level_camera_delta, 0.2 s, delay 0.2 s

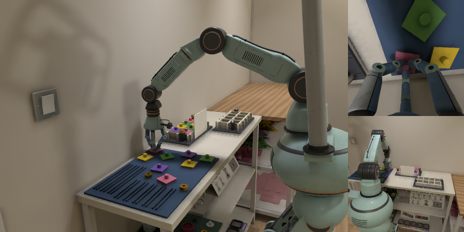R -106 501 1248, 0 100 0, -91 0 -41, 10, tips 0 -13 146, 11 7 146, -12 6 146. Base. Camera 537, -1 28 96, 100 4 0

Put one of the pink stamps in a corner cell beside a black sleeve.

R500496500500500500490t500509496i488492493m513494493 B500500500
